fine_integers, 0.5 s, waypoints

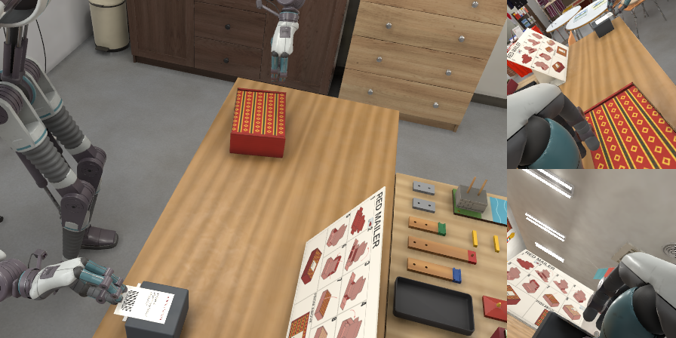R 381 -745 82, 87 -14 -47, 47 -7 88, 21, tips 22 37 153, 29 79 154, 6 77 155. L 751 63 195, 0 1 -100, 1 100 1, 28, tips 21 -34 153, 30 -82 154, 5 -82 155. Base. Camera 629 -1381 1050, 4 75 -66, 100 2 8
38116,-74475,8163,16539,14172,8458,2051,2173,3718,15304,2950,7877,15448,565,7740,15451,75132,6322,19523,177,31373,115,2772,2134,-3394,15346,2991,-8192,15445,550,-8222,15469,0,0,0

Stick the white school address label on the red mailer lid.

40392,-74848,8016,16554,14181,8427,545,2087,4414,15305,2948,6939,15456,566,6789,15459,75151,6347,19482,174,31372,104,2894,2131,-3328,15316,2993,-8203,15461,550,-8252,15393,-23,-38,-3
